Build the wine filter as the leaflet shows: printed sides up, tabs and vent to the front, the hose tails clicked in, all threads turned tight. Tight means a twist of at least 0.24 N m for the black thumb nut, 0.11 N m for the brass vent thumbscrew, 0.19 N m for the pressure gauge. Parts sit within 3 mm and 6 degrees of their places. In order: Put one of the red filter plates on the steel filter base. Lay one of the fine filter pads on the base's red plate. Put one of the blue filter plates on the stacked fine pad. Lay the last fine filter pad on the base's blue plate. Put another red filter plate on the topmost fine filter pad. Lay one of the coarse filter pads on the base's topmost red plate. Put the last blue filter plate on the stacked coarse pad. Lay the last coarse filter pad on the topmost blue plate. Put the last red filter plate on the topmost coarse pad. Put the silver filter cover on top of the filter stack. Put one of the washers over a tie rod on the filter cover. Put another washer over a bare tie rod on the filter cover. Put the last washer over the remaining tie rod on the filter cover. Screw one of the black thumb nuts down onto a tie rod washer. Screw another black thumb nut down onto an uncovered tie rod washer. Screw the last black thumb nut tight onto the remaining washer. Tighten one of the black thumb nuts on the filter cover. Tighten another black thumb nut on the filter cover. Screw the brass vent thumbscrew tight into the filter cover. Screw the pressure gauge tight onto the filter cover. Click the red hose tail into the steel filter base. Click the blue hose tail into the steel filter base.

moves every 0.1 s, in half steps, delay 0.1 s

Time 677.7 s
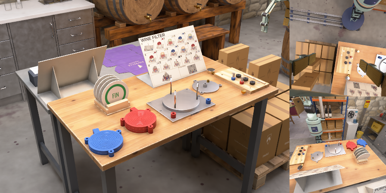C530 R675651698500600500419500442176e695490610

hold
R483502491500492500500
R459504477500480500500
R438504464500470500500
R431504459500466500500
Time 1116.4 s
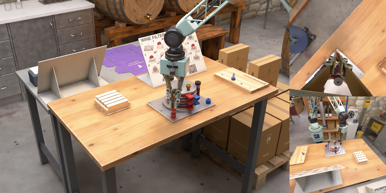C530 R531711603500600500406500534011e617552572

R500506500
hold
hold
hold
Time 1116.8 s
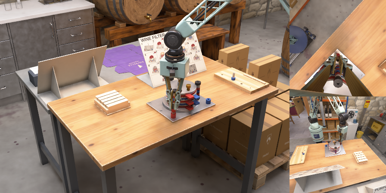C530 R531712603500600500406500534011e616552572

R500508500
R500516500
R500520500
R500518500
R500518500
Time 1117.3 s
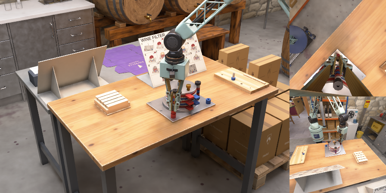C530 R531715603500600500406500534011e615553573

R500524500
R500526500
R502524499
hold
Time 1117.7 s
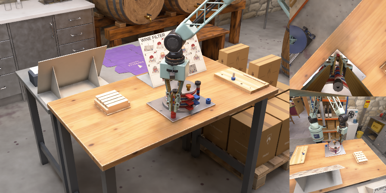C530 R531715603500600500406499534011e615553573

hold
R502516499
R502508499
R502502499
R502496499
R502494499
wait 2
R502494499499500498516
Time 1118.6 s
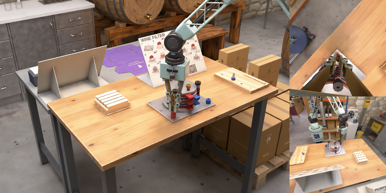C530 R531715603500600500406500534011e615553573

hold
hold
hold
hold
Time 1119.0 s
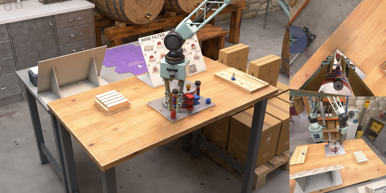C530 R531715603500600500406500534028e615553573

hold
R500462500
R501426502
R505410504
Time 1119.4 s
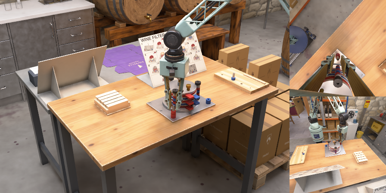C530 R531709603500600500406500534028e616552572

R509420511500502500500
R524422526500504500500
R539424540499508498500
R549432553499512498500
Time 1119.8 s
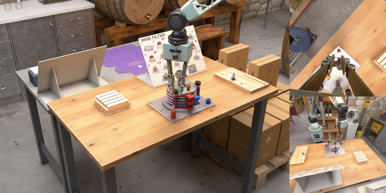C530 R535691607499600500407499536027e627544570

R558440561499514498500
R563444565501516497500
R560450565501516497500
R550464552501510497500
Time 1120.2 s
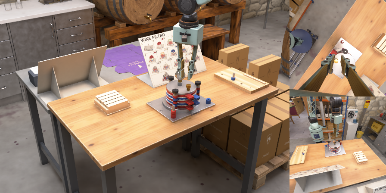C530 R547678620499600500411499546028e640538573

R543482542501506497503
R542506545502508496500
R552520555502512496500
R563528565501514497500
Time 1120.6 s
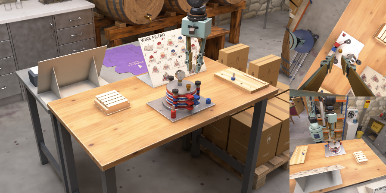C530 R558675631499600500415499552031e647535576

R568530571501516497500
R570532575502516499500
R569532573502516499500
R571532572503516498500
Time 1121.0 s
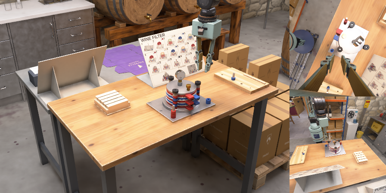C530 R573682647499600499422500562031e652535584

R569532573503516498500
R571532572502516496500
R572534574502516496500
R570534575503516498500
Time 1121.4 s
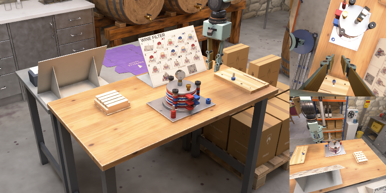C530 R589689663499600498430501572031e656537593

R570532575503516498500
R569532573503516498500
R569534573503516498503
R570532575503516498500
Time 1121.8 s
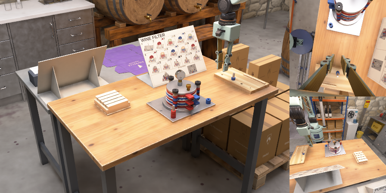C530 R607697681499600498441501581031e662540607

R570532575503516498500
R569534573503516498500
R565534569505516497500
R548538551505510497500
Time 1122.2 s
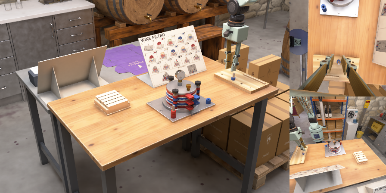C530 R620704695499600498450501587034e666544616

R529538530503506498500
R511524512
hold
hold
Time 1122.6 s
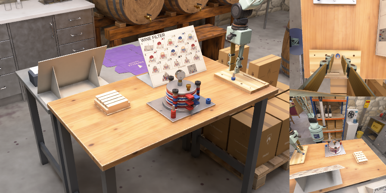C530 R626710701499600499454501589033e668548623

hold
hold
hold
hold
R500524500500500500496
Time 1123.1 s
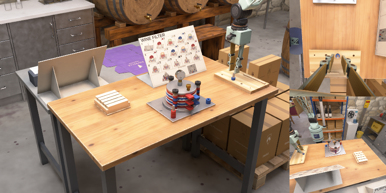C530 R626710701500600500454500589034e667547623

R501546502
R501548502
R502528499
R500514500
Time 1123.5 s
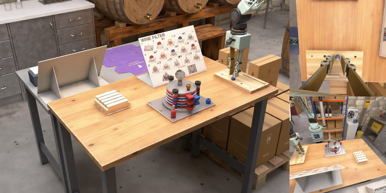C530 R626717701500600499454500589030e666551626

hold
hold
R500500500500500500470
R500500500
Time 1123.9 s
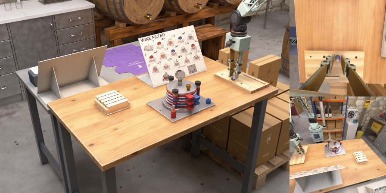C530 R626719701500600500454500589030e665551627

hold
hold
hold
hold
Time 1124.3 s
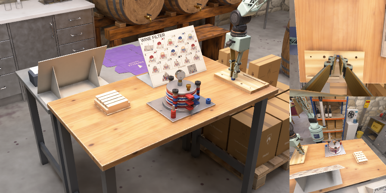C530 R626719701500600500454500589012e665551627

hold
hold
R500472500
R499448498
R492450486
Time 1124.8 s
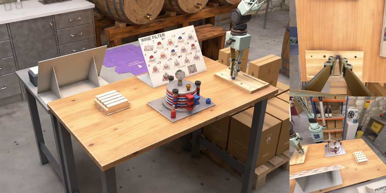C530 R626715701500600500454500589011e666550626

R481476474499498498500
R462490450
R448496429500496500500
R441500416500496500500
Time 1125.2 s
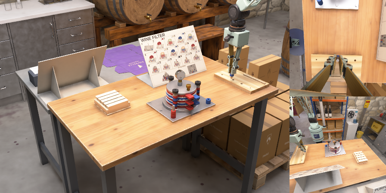C530 R620710693500600500453500588011e665546619

R439498413498496501500
R438500416497496502500
R438500416497496502500
R438500416497496502500
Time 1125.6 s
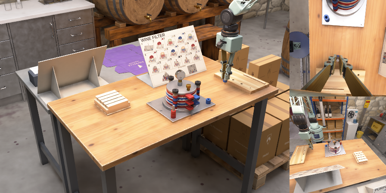C530 R606710674501600502450499587011e658542608

R439500413497496502500
R439500413495496503500
R440500415495496503500
R438500416
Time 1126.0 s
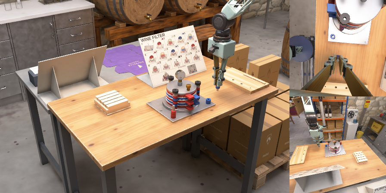C530 R593710655501600502447499585011e652540598

R439500417497496502500
R450500432
R464500449
R480500472
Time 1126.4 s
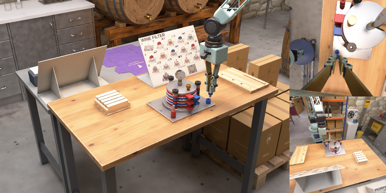C530 R581710639501600502445499584011e645540589

hold
hold
hold
hold
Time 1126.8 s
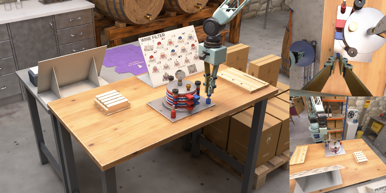C530 R579710637500600500445500584011e644540588

R500500500500498500500
hold
hold
R500504500
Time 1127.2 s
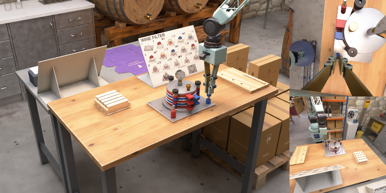C530 R579710637500600500445500583011e645540588

R500508500
R500510500
R500508500
hold
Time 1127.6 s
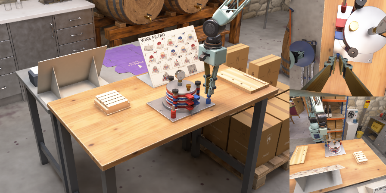C530 R579712637500600500445500583011e644540589

hold
hold
R500508500
R500518500
R500522500
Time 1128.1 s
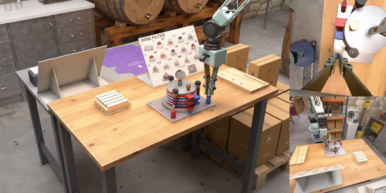C530 R579713637500600500445500583011e643541589

R500518500
R500518500
R502522499
R502524499
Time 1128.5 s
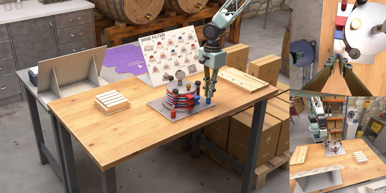C530 R579715637500600500445500583011e641542590

hold
hold
R502516499
R502508499
R502502499
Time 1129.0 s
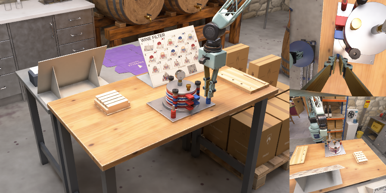C530 R579715637500600500445500583011e642542590

R502496499
R502494499
hold
hold
R502494499500500500516
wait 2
R500496500
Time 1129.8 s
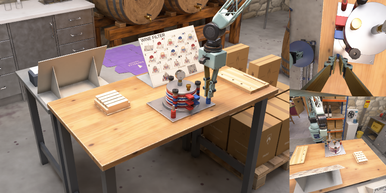C530 R579715637500600500445500583015e642542590

hold
hold
hold
hold
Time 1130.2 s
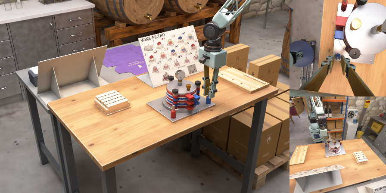C530 R579715637500600500445500583028e642542590

R500464500
R500424500
R502400499
R501398502499500498513
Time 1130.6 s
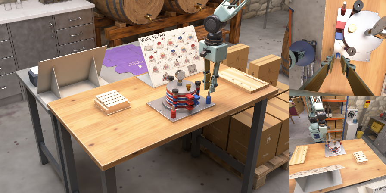C530 R579704636499600500445499583028e647538587

R509398500499502498500
R518400499499502498540
R530410499499504498537
R535418501499504498540
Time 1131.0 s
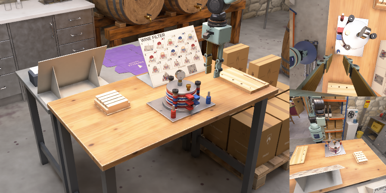C530 R582681636499600501446499584055e659531578

R535430501499504498528
R529448502
R516472500498502497500
hold
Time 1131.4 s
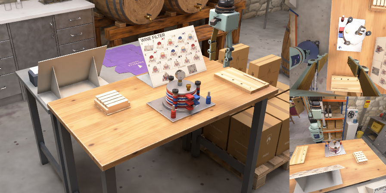C530 R589667636499600501448499585090e671525571

R498502501
hold
hold
hold
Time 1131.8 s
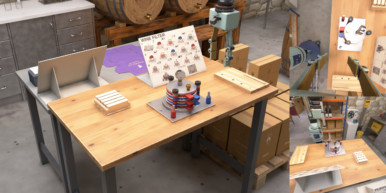C530 R589667636500600500448500586090e670526572

hold
hold
hold
hold
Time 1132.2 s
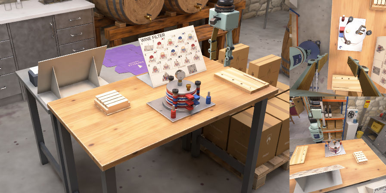C530 R589667636500600500448500586090e670526572

hold
hold
hold
hold
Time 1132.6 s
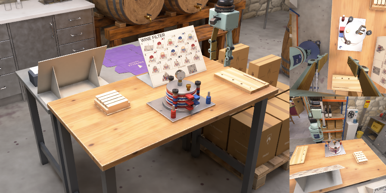C530 R589667636500600500448500586090e670526572

done
